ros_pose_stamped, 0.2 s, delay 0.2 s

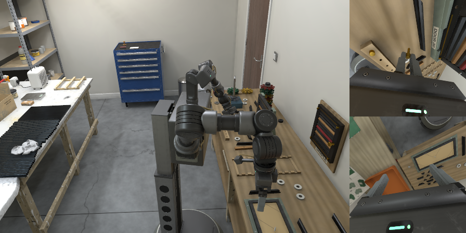R 378 -537 1279, 0 0 -100, 0 100 0, 110. L 282 632 875, 45 -27 -85, 81 -28 52, 12. Base. Camera 266 -1260 2001, -21 84 -49, 98 22 -5
right_pose: {position: {x: 0.3782, y: -0.5372, z: 1.2792}, orientation: {x: 0.000, y: -1.000, z: 0.000, w: 0.000}}
right_gripper: {position: 0.1100}
left_pose: {position: {x: 0.2817, y: 0.6325, z: 0.8746}, orientation: {x: 0.792, y: 0.545, z: 0.114, w: 0.250}}
left_gripper: {position: 0.0125}
base: {forward: 0.0000, left: 0.0000, turn_left: 0.000}

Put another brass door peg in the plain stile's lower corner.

right_pose: {position: {x: 0.3783, y: -0.5373, z: 1.2791}, orientation: {x: 0.000, y: -1.000, z: 0.000, w: 0.000}}
left_pose: {position: {x: 0.3065, y: 0.6448, z: 0.8748}, orientation: {x: 0.836, y: 0.451, z: 0.218, w: 0.222}}
left_gripper: {position: 0.0000}
base: {forward: 0.0001, left: 0.0000, turn_left: 0.000}
